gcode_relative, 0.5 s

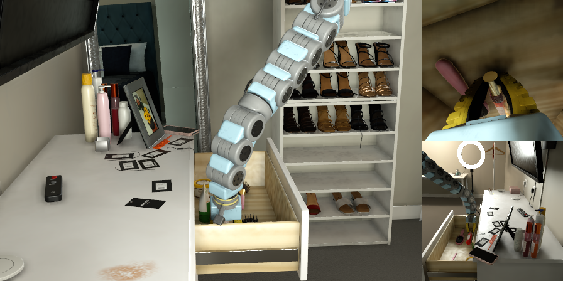R 456 265 27, 0 -25 -97, 100 0 0, 23. Base. Camera 527 1679 708, -3 -96 -27, -100 3 -2

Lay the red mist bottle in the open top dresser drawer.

G91 G1 X-0.1 Y2.0 Z-4.7 A0.0 B0.0 C0.0 S5.0
